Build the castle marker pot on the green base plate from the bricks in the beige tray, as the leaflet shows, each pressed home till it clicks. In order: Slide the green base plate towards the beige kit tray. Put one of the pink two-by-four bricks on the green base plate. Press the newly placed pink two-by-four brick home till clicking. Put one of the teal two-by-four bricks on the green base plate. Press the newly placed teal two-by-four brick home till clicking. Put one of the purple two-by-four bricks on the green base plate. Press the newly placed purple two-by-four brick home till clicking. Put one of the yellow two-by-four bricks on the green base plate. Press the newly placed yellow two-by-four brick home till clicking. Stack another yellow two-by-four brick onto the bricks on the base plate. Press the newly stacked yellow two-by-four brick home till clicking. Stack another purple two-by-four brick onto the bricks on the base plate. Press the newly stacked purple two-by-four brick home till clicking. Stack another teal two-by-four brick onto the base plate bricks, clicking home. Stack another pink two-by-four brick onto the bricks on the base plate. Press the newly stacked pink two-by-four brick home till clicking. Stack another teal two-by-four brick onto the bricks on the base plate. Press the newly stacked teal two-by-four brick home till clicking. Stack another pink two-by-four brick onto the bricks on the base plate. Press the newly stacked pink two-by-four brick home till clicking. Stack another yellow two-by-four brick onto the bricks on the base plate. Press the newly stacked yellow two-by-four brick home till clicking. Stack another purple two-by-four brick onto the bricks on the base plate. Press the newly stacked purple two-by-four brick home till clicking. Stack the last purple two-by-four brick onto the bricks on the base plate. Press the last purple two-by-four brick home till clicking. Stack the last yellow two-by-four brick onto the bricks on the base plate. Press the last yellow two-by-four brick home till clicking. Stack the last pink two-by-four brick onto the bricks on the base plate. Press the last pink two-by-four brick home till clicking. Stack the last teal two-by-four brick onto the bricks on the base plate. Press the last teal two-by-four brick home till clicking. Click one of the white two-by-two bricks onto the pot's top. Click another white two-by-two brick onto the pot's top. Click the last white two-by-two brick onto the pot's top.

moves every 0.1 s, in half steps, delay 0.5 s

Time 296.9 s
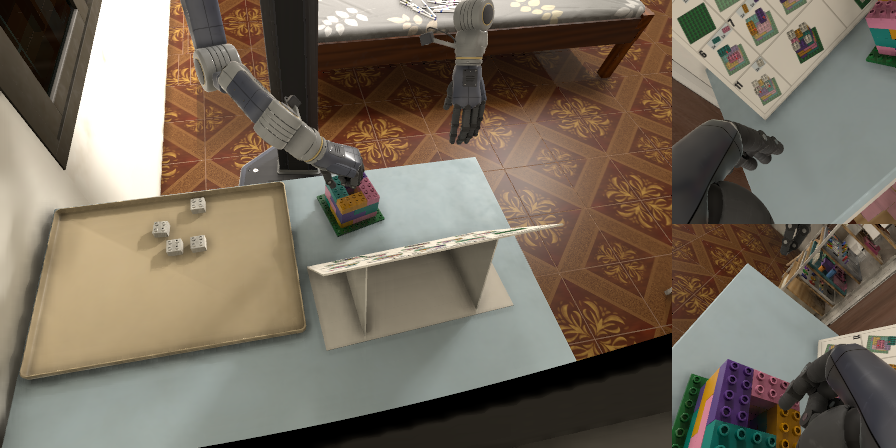C557 R512685391510599502599489509023t515521624i515574626m506544574r490540565l478539559e439653447 L578681437500600500498500600096t515512623i521394624m504394625r488393622l472396602e596576517

R498518501502502499500
R497522503
R497528503
R498540504
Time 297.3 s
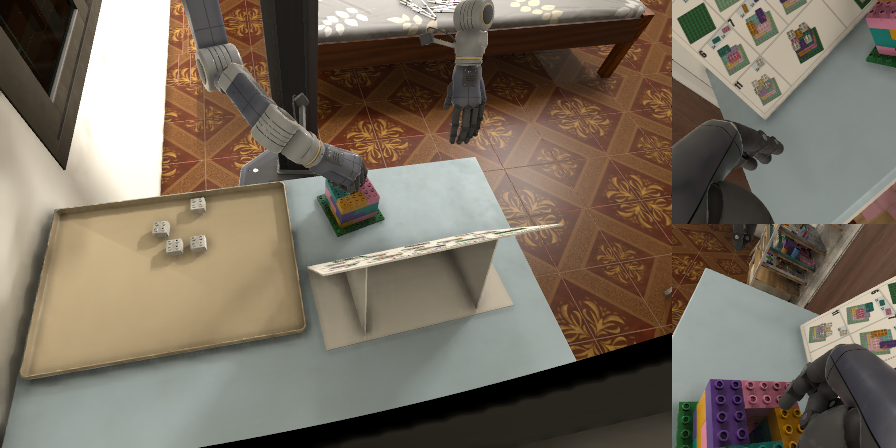C557 R513686392516598515598487483023t515521624i515574626m506543574r490540566l479539559e439655449 L578681437500600500498500600096t515512623i521394624m504394625r488393622l472396602e596576517

R499542506
Rt496499501
R501536507
R501522507t494498502
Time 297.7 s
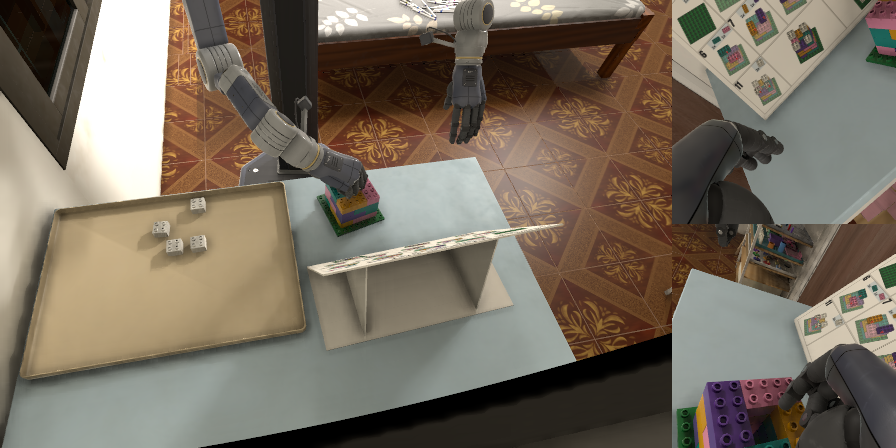C557 R514688392518597517596486478023t516521624i515574626m506543574r490540566l479539559e439655450 L578681437500600500498500600096t515512623i521394624m504394625r488393622l472396602e596576517

R499512508
R499502508t493498502
R498492507t494498501
R498478504
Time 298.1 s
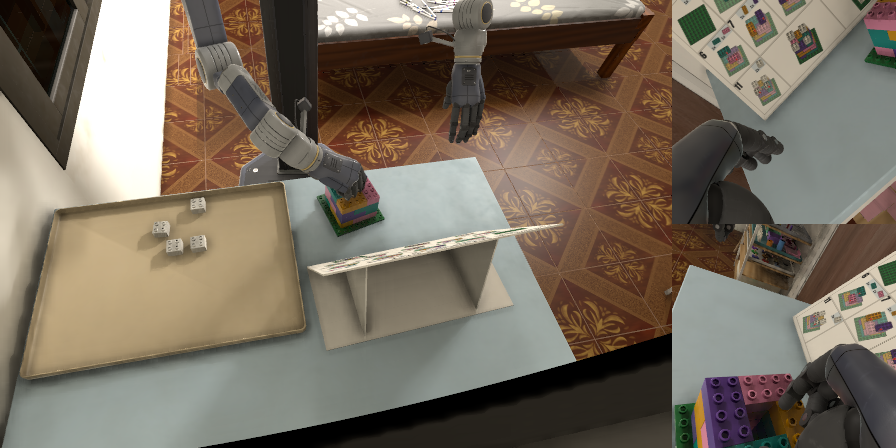C557 R513689391518597517596486477022t519522623i515574626m506543574r490540566l479539559e440655450 L578680437500600500498500600096t515512623i521394624m504394625r488393622l472396602e596576516

R484464500497508500500t499500500
R462462492495524507500t502501499
R447470490493534511500t503501499
R444476489493536514500t503501499
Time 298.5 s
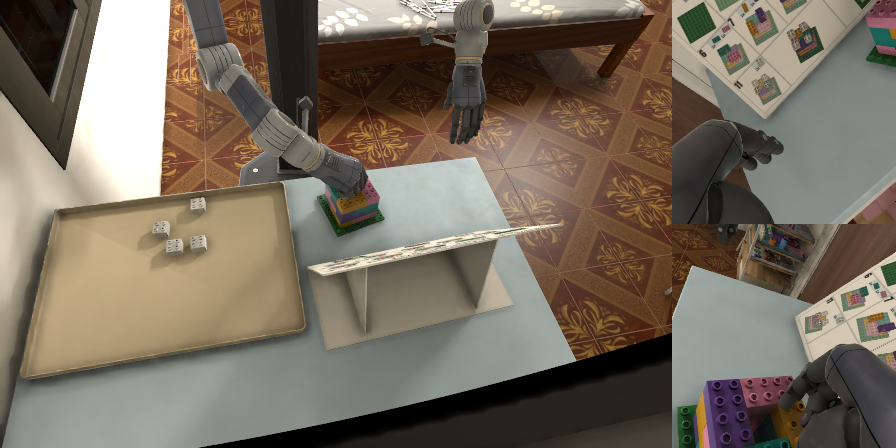C557 R514688392517597518597487478023t516521625i515574626m506543574r490540566l479539559e440655450 L578681437500600500498500600096t515512623i521394624m504394625r488393622l472396602e596576517

R457484492495526509500
R479492497498512504500t501500500
hold
hold
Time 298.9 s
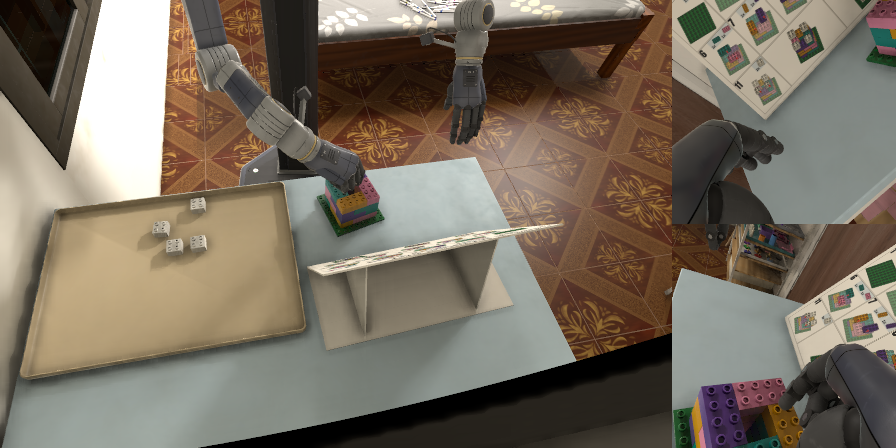C557 R510682391516598515595489470024t512520625i515574626m506543574r490540566l479539559e438657452 L578681437500600501498499600096t515512623i521394624m504394625r488393622l472396602e596575517

hold
hold
R485498497497512505500
R467500491495522509500
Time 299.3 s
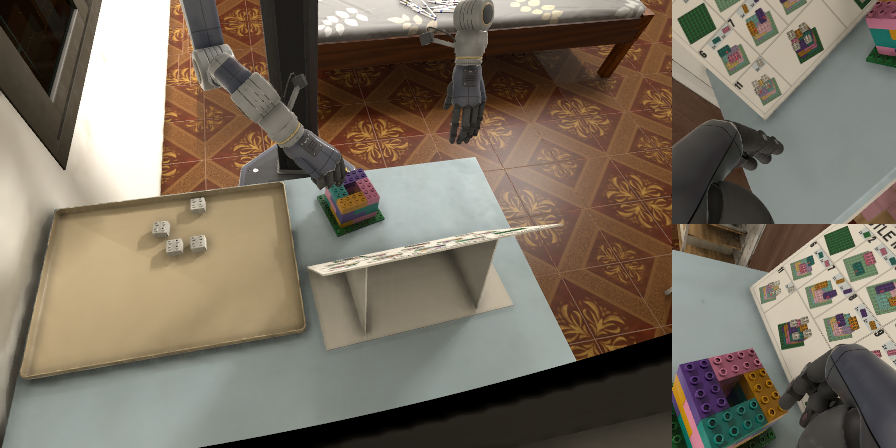C557 R502679389512599509588493453023t515521624i515574626m506543574r490540566l479539559e435660456 L578681437500600500498500600096t515512623i521394624m504394625r488393622l472396602e596575517

R449500485495526509500
R432500478495526509500
R417506473495526509500
R408510470495526509500
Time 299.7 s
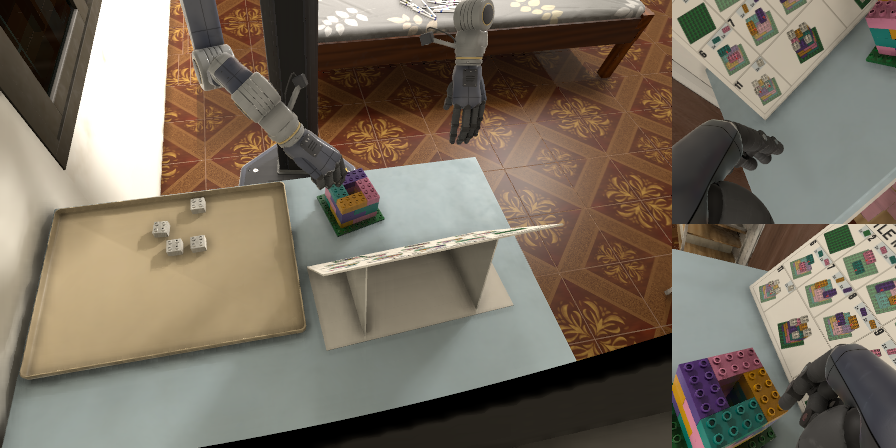C557 R501679389511599508587494452023t515521625i515574626m506543574r490540566l479539559e435659455 L578681437500600500498500600096t515512623i521394624m504394625r488393622l472396602e596576517

R403516469495526509500
R405520467493526511500
R406524469495526512500
R406526469496528511500
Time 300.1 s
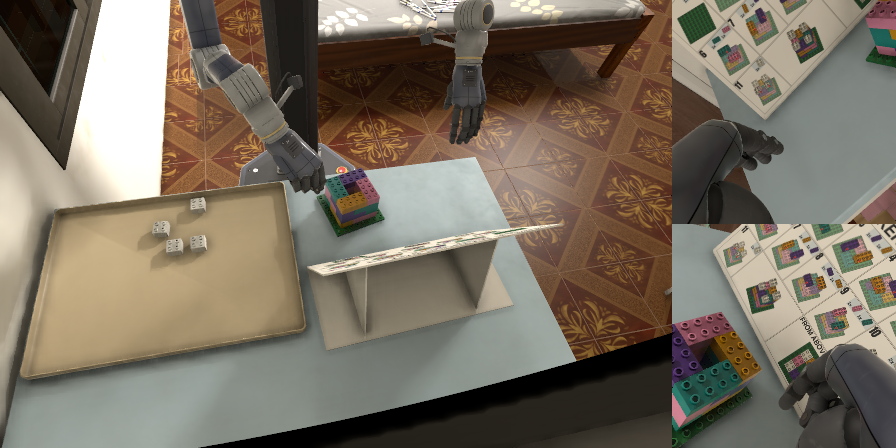C557 R489679385505600503577498436023t515521625i515574626m506543574r490540566l479539559e432661459 L578681437500600500498500600096t515512623i521394624m504394625r488393622l472396602e596576517

R406530469495528509500
R406530469493526511500
R408530470493526511500
R412532469495526509500
